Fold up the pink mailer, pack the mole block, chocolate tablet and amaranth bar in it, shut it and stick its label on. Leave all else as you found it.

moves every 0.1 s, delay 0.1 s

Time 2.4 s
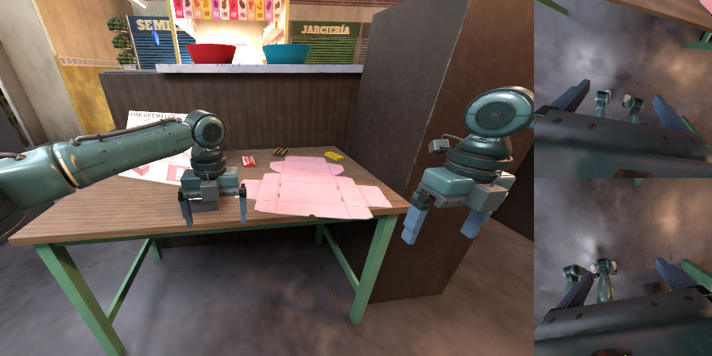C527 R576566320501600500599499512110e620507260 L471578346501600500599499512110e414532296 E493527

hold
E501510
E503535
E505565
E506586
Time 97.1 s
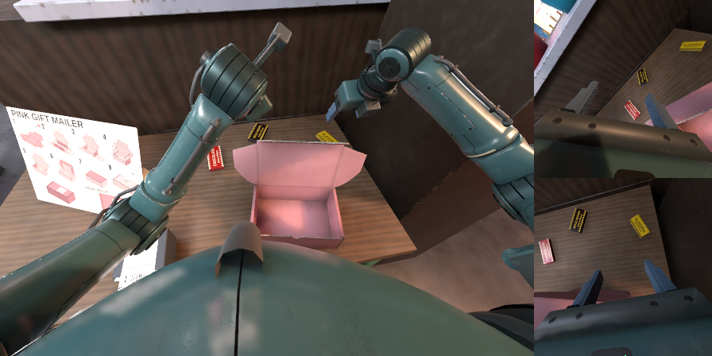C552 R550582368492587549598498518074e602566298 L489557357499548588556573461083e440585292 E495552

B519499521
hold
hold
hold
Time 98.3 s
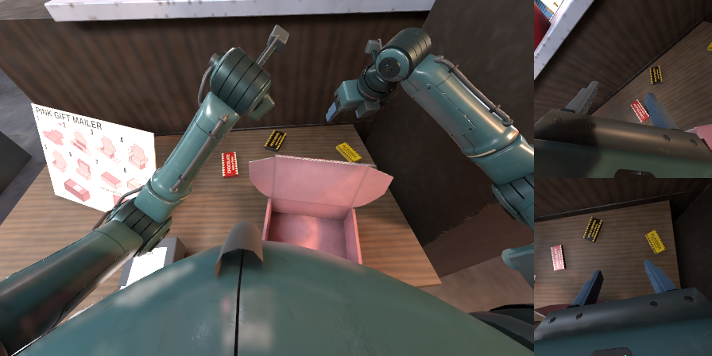C552 R550582368493587549598498518074e604566294 L489563366495552585566566463083e445585290 E495552

L496535537494487488500
L495536536494487488500
L494537534494488488500
L492538532494488488500
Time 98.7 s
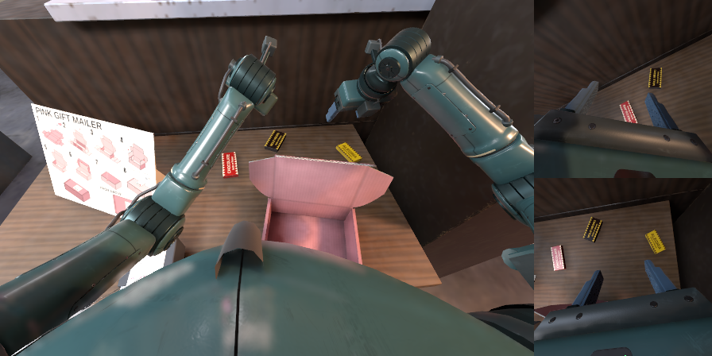C552 R550582368493587549598498518074e604566294 L487578382489561578582550472083e451584291 E495552

L489539528495487488500
L487542523495487488500
L484544515494487488500
L481544508494487489500
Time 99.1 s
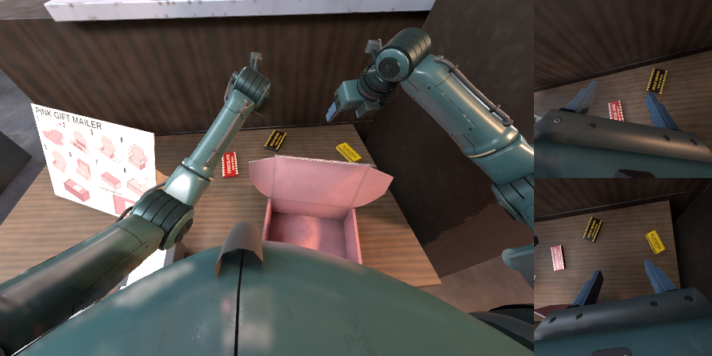C552 R550582368493587549598498518074e604566294 L483595393487570570593533485083e454581292 E495552

L479544500494487489500
L478544493494488488500
L477543488495488488500
L477542485494487488500
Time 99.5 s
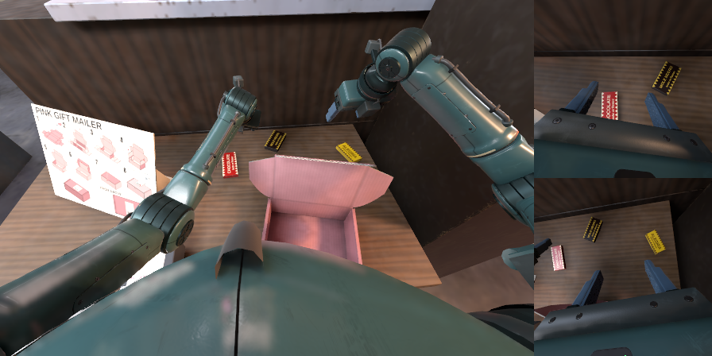C552 R550582368492587549598498518074e604566294 L474614392487578561599516500083e452586289 E495552

L479541482494487488500
L480538480494488489500
L486523486497493494500
L495507495499497498500
